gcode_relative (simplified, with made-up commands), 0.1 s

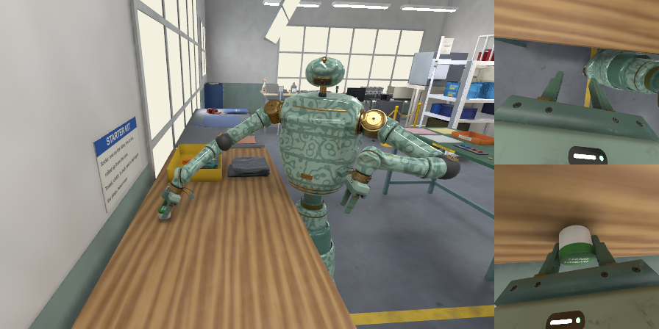R 591 -536 831, 44 -26 -86, 52 85 1, 55. L 337 231 999, 13 -24 -96, -87 -49 1, 50. Base. Camera 1321 380 1518, -79 -49 -36, -53 85 2

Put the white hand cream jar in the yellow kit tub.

T1 G91 G1 X-3.1 Y-0.3 Z8.2 A0.2 B-0.1 C-0.3 S44.8
